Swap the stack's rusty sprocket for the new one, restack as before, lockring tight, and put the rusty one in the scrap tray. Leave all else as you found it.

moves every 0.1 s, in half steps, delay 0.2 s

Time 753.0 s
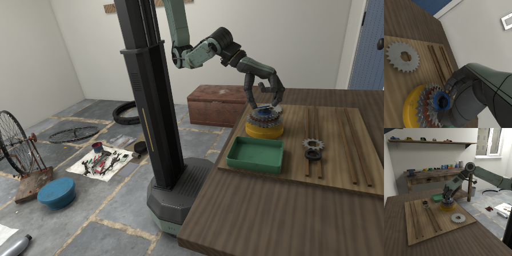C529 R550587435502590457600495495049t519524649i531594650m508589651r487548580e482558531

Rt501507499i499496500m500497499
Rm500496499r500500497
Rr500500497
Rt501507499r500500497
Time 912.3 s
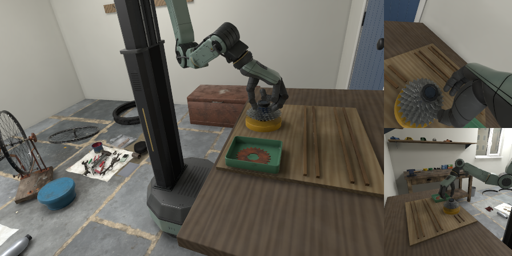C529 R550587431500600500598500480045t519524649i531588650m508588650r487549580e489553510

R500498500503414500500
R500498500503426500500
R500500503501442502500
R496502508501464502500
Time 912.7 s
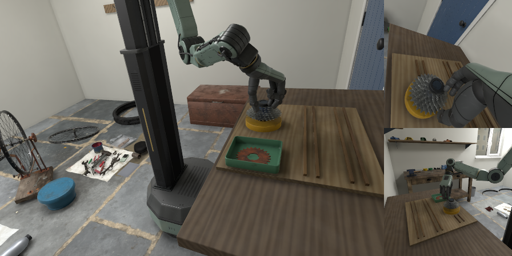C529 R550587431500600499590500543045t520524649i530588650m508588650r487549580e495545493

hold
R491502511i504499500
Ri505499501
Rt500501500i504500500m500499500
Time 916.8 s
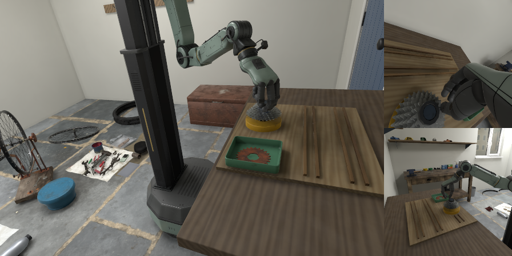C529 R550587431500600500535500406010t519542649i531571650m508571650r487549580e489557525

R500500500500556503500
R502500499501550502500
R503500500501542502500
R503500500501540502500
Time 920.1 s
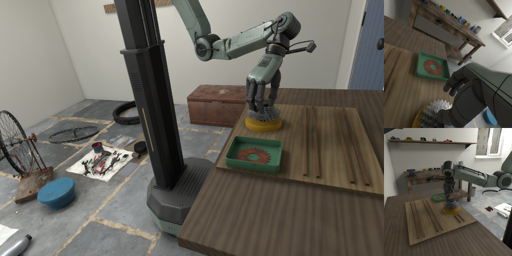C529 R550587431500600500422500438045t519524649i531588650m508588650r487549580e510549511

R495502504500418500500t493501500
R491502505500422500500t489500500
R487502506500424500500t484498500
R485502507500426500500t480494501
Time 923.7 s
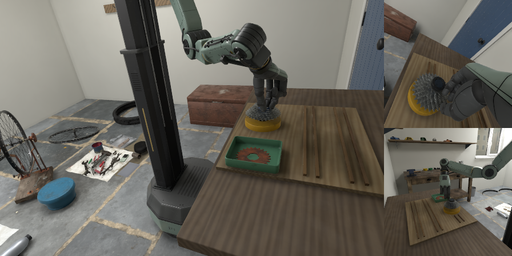C529 R551587430501600500575500566015t520540649i529577651m508571650r487549580e499540486

Rt502519492r500500496
Rt501511496i499493498m500495498r500500497
Rt499486505i501505502m501508504r500500505
Rt498485505m501509504
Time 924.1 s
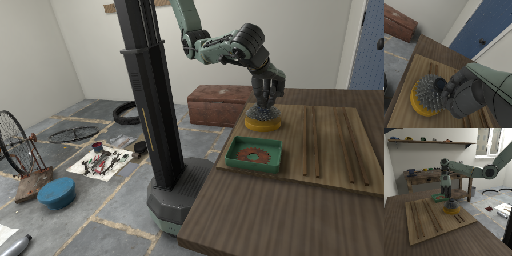C529 R550587431500600500575500566000t521555643i530566648m507562646r487549575e499540486

Rt498487504i501505502r500500505
Rm500503501
Rt500499501i500502501
hold
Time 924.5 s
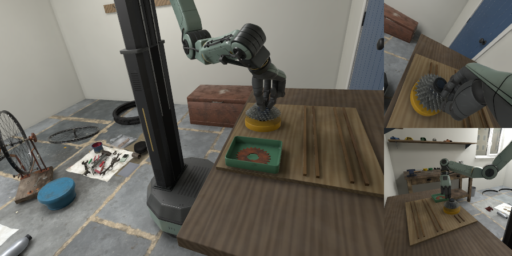C529 R550587431500600500575500566009t519542648i531569649m508570650r487549580e499540486

R500500503500512500500
R498500501500534500500
R500500500500558500500
R498500501500578500500i501502501
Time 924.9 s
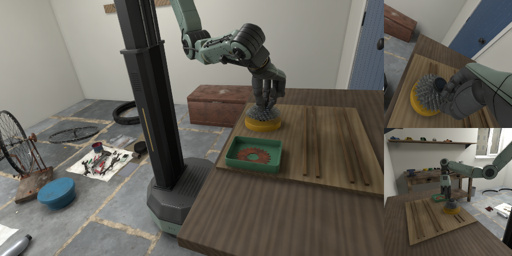C529 R550587431500600500577500564010t519541649i530569650m508571650r487549580e498540487

R498500501500586500500i500501500
R501500502497586500500i500500499
R501500502497582500500
R500500500499578498500i500499500
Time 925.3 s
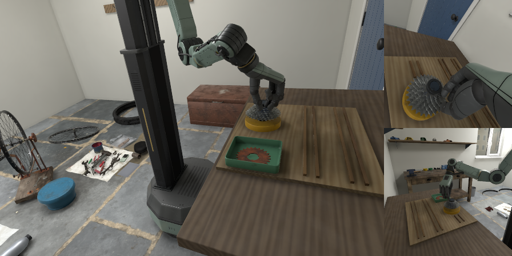C529 R550587431499600501597500523011t519541649i531572651m508571650r487548580e492549500

R502500499500574500500
R502500499498572501500
R500500500498568501500
R500500500497566500500
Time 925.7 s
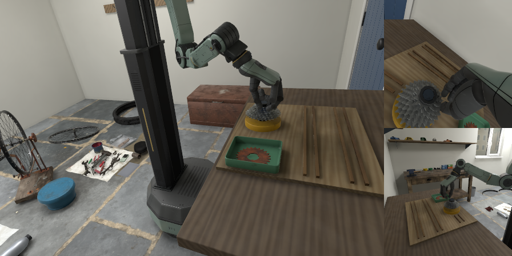C529 R550587431500600501590501456011t519541649i531571650m508571650r487549580e488555515

R500500500498564501500
R501502502498564501500
R503500500498564501500
R502500499498564501500
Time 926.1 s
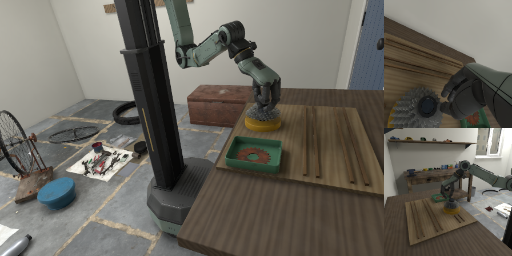C529 R550587431500600501556501417010t519541649i531570650m508571650r487548580e488557524

R502500499498564501500
R503502500501562502500
R503500500501558502500
R502500499501552502500
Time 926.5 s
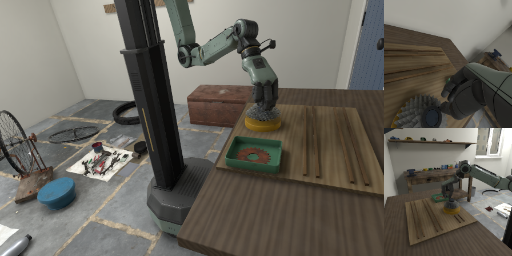C529 R550587431500600500510500400010t519541649i531570650m508571650r487548580e491557525

R500500500501544502500
R500500500501540502500
R500500500500540500500
R502500499498540501500
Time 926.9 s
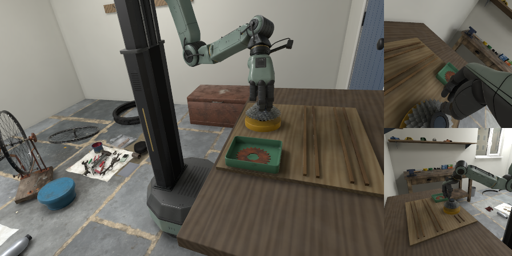C529 R550587431500600500470500405010t519541649i531570650m508571650r487548580e497555520

R502500499501540502500
R502500499501540502500
R500500500501540502500
R500500500501540502500
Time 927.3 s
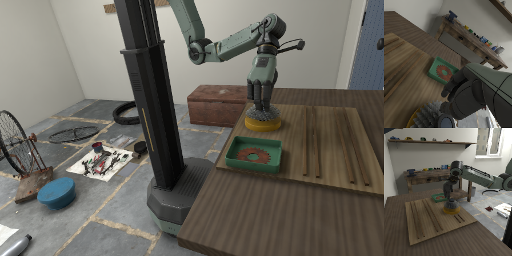C529 R550587431500600500442500419010t519541649i531570650m508571650r487548580e504552516

R500500500500540500500
R500500500500530500500
hold
hold
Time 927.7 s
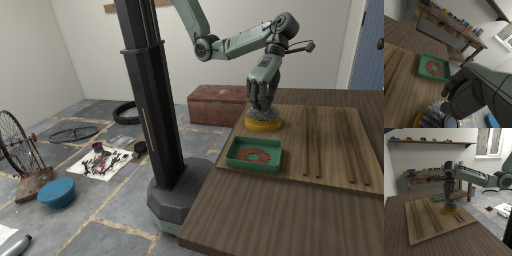C529 R550587431500600500422500438010t519541649i531570650m508571650r487548580e511548510

hold
Rt501497500i500504500m500503500
Rt501494500i500507500m500507500
Rt500491500i500510500m500509500
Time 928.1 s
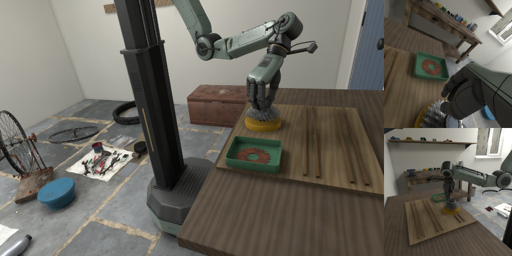C529 R550587431500600500416500445010t519541649i531570650m508571650r487548580e512547509

Rt500489500i500511500m500510500
Rt500489500i500511500m500511500
Rt500492500
hold
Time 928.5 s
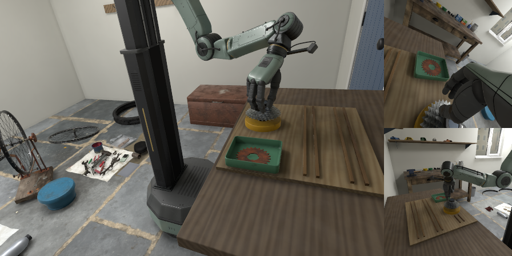C529 R550587431500600500416500445029t519532649i531581650m508580650r487548580e512547509

hold
hold
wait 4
R498500501500498500500
R497500503500482500500
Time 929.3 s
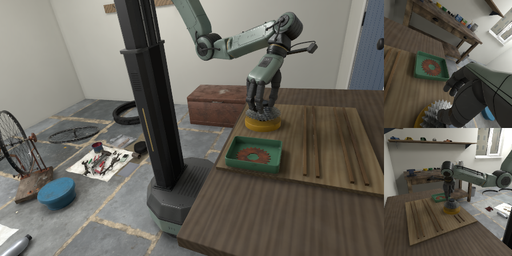C529 R550587431500600500416500445045t519525649i531588650m508588650r487548580e512547509

R498498501500462500500
R501500502500442500500
R500500503500426500500
R497502503500418500500
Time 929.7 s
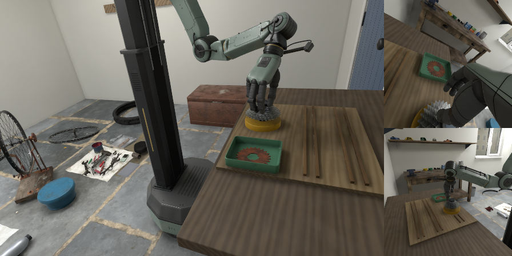C529 R550587431500600500425500434045t520524649i531588650m508588650r487548580e509549512

R493502504500420500500t492498499
R491502505500424500500
R487502506500426500500t487495500
R484502506500428500500t482492501
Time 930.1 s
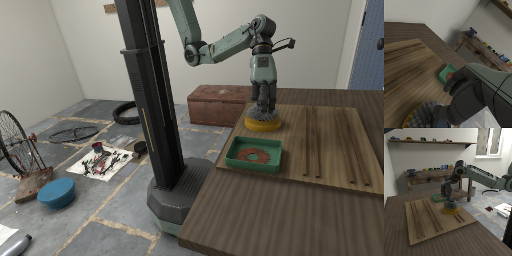C529 R552587430500600500481500402041t534528648i531588650m508588650r487548580e498555520

R482502507500430500500t479488502
R484500509500432500500t476483502
R485500510501432502500t475477502
R486502509501432502500t475472501
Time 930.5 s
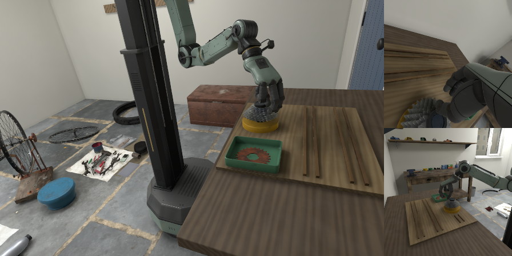C529 R552587430500600499532499405029t531540646i531588650m508588650r487548580e490557524

R488508507503434500500t482472501
R490512506503432500500t486469501
R496508501502430499500t500482501
R499500498500430500500t512505502
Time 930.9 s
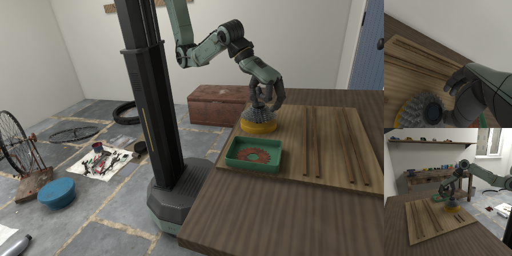C529 R550587431499600500574500433049t506520647i531588650m508588650r487548580e488556521

R500500500500426500500t514512502
R502500499502422499500t510512501
R500498497503418500500
R497498497503416500500
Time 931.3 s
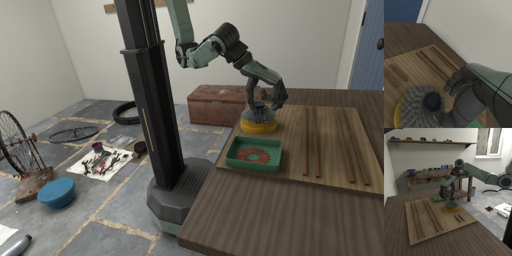C529 R550587431500600499598500482050t517520649i531588650m508588650r487548580e489554511

R499498498502414499500
R500498500500420500500
R501498502501436502500
R501498502501460502500
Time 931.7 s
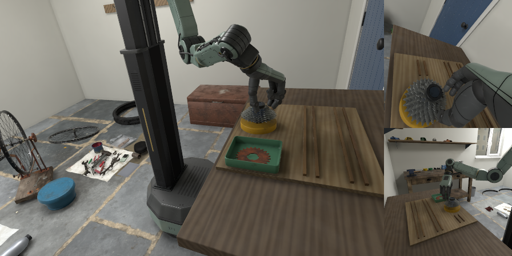C529 R550587431500600499589500545046t519524649i531588650m508588650r487548580e494546494

R500498500501484502500
hold
hold
hold
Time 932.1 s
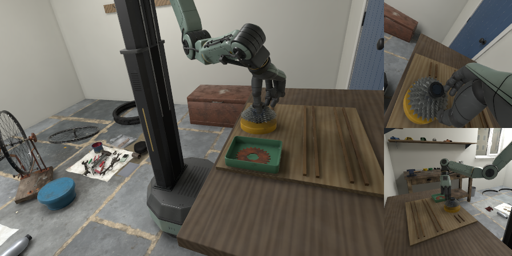C529 R550587431500600500575500566046t519524649i531589650m508588650r487548580e499540486

Rt501504500m500496500
Rt501507500m500492500
Rt500510500m500490500
Rt500511500m500489500
Rt500511500m500493500
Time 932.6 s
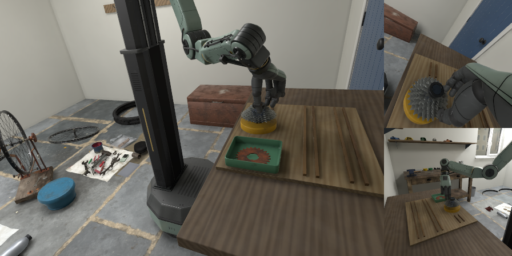C529 R550587431500600500575500566041t519527649i530589650m508584650r487548580e499540486

Rt500504500m500495500
Rt500504500m500496500
Rt500503499i500497500m500498499r500500499
Rt501513496i500492499m500494497r500500497
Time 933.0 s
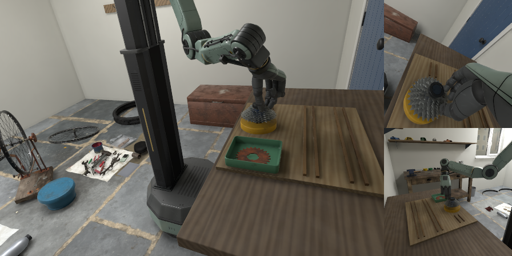C529 R550587431500600500575500566023t520539649i530589650m508574650r487548580e499540486

Rt502523491i499487497m499490495r500500496
Rt503526488i499484496m499488494r500500496
Rt502517491m499492496r500500497
Rt501508497m500495498r500500497
